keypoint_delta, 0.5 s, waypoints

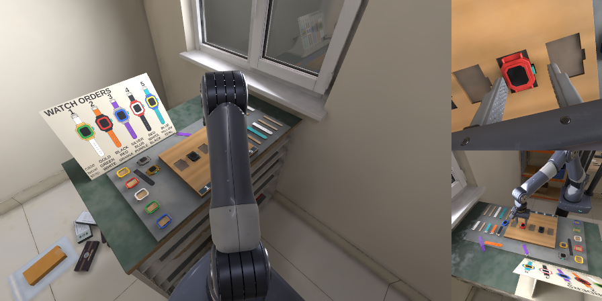R -40 607 679, 0 100 0, 71 0 71, 52. Base. Head -43 46. Camera 1530, 0 72 69, 100 0 0

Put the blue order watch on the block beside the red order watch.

R589501599488499512508500487
